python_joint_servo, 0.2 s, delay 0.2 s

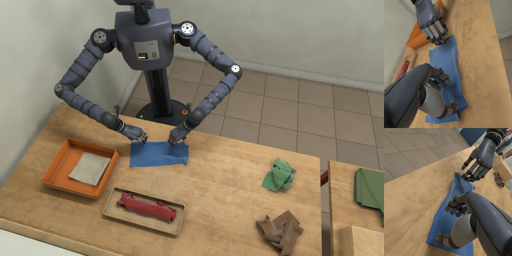R joints 59 45 -72 101 86 -56 -36, 497 -107 51, 5 0 -100, 15 99 0, 52, tips 15 13 125, 21 80 125, 4 80 125, -12 81 122, -28 83 109. L joints 70 44 -85 93 97 -51 -43, 533 119 55, 5 1 -100, -15 99 0, 42, tips 15 -19 125, 21 -76 125, 4 -76 125, -12 -76 122, -28 -78 109. Torso joints 682. Base. Camera 1196 131 1219, -53 5 -85, 11 99 -1
right.servo_j([1.027, 0.791, -1.265, 1.762, 1.503, -0.969, -0.626])
right.gripper.move(0.052)
right.move_thumb(0.015, 0.013, 0.125)
right.move_index(0.021, 0.080, 0.125)
right.move_middle(0.004, 0.080, 0.125)
right.move_ring(-0.012, 0.081, 0.122)
right.move_little(-0.028, 0.083, 0.109)
left.servo_j([1.224, 0.772, -1.481, 1.616, 1.699, -0.882, -0.743])
left.gripper.move(0.042)
left.move_thumb(0.015, -0.019, 0.125)
left.move_index(0.021, -0.076, 0.125)
left.move_middle(0.004, -0.076, 0.125)
left.move_ring(-0.012, -0.076, 0.122)
left.move_little(-0.028, -0.078, 0.109)
torso.move(0.682)
base.move(0.000, 0.000, 0.000)

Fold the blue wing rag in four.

right.servo_j([0.999, 0.789, -1.257, 1.730, 1.541, -0.951, -0.713])
right.move_thumb(0.015, 0.014, 0.125)
right.move_index(0.021, 0.080, 0.126)
right.move_middle(0.004, 0.081, 0.125)
left.servo_j([1.177, 0.811, -1.458, 1.600, 1.739, -0.861, -0.833])
left.gripper.move(0.032)
left.move_thumb(0.015, -0.025, 0.124)
left.move_index(0.021, -0.070, 0.125)
left.move_middle(0.004, -0.071, 0.125)
left.move_ring(-0.012, -0.069, 0.122)
left.move_little(-0.028, -0.071, 0.109)
